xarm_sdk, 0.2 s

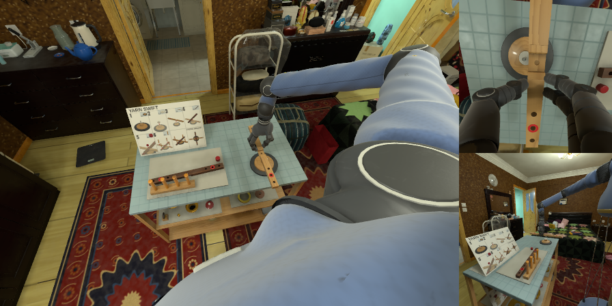R 567 -565 136, -3 1 -100, 37 93 0, 26, tips 0 -24 176, 15 24 178, -15 24 178. Base. Head -34 52. Camera 115 -53 940, 50 -34 -80, -56 -83 0
arm.set_servo_cartesian([566.6, -564.7, 136.3, -179.8, -2.1, 158.0])
arm.set_gripper_position(144)
arm.move_thumb(0.0, -24.2, 176.0)
arm.move_index(15.2, 24.2, 178.3)
arm.move_middle(-15.2, 24.3, 177.7)
base.move(0.0, 0.0, 0.0)
head.move(-34.3, 52.5)

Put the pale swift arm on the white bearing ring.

arm.set_servo_cartesian([567.8, -564.5, 128.8, -179.7, -2.1, 157.8])
arm.set_gripper_position(62)
arm.move_thumb(0.0, -1.4, 166.5)
arm.move_index(15.2, 5.2, 171.9)
arm.move_middle(-15.2, 7.4, 171.9)
